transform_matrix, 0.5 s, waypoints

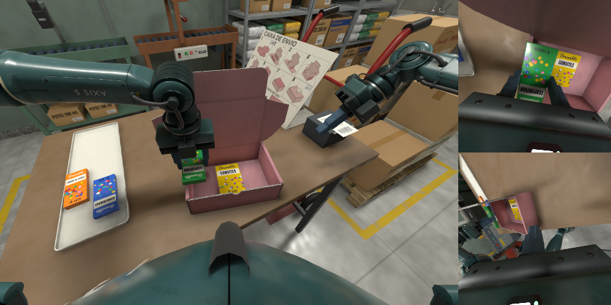R 478 -249 160, -11 63 -77, 15 -75 -64, 0. L 399 91 118, 12 3 -99, 19 -98 -1, 53. Base. Head 0 46. Camera 110 0 450, 70 0 -72, 0 -100 0
right matrix: 0.982 0.150 -0.115 0.478 0.189 -0.750 0.634 -0.249 0.009 -0.644 -0.765 0.160; gripper: 0.000
left matrix: 0.975 0.186 0.118 0.399 0.184 -0.982 0.030 0.091 0.121 -0.007 -0.993 0.118; gripper: 0.053
base: 0.000 0.000 0.000
head: 0.000 0.799

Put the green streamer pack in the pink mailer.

right matrix: 0.982 0.150 -0.115 0.478 0.189 -0.750 0.634 -0.249 0.009 -0.645 -0.764 0.160
left matrix: 0.975 0.187 0.122 0.415 0.185 -0.982 0.026 0.018 0.124 -0.003 -0.992 0.104; gripper: 0.047
